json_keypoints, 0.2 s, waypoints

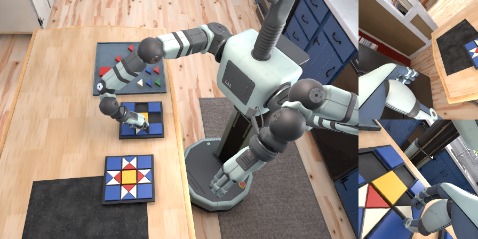R 492 -177 47, -1 -1 -100, -88 47 0, 27, tips 13 19 104, 21 59 105, 5 58 105, -9 35 49. L 475 283 411, -1 1 -100, -100 0 1, 81, tips 13 10 103, 18 -89 104, 3 -89 105, -11 -90 102. Base. Camera 760 390 1021, -38 -42 -82, -82 57 8
{"right": {"points": [493.4, -175.6, 167.0, 512.7, -188.2, 46.9, 471.4, -165.9, 47.1], "thumb": [12.6, 18.8, 104.4], "index": [20.7, 58.6, 105.3], "middle": [5.2, 58.2, 104.9], "ring": [-8.7, 35.1, 48.8]}, "left": {"points": [475.4, 281.9, 530.7, 424.2, 282.7, 411.1, 524.8, 282.6, 410.3], "thumb": [12.6, 10.3, 103.3], "index": [17.8, -89.0, 104.3], "middle": [3.4, -89.5, 105.3], "ring": [-10.6, -90.1, 102.1]}, "base": [0.0, 0.0, 0.000]}

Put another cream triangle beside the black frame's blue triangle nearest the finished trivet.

{"right": {"points": [487.1, -186.8, 170.0, 506.0, -201.7, 50.1, 466.1, -175.5, 50.0], "thumb": [12.8, 18.8, 104.4], "index": [19.7, 58.6, 105.3], "middle": [5.2, 58.5, 104.9], "ring": [-8.8, 34.7, 53.8]}, "left": {"points": [472.1, 281.8, 537.2, 423.0, 282.7, 416.7, 523.6, 282.6, 417.7]}}
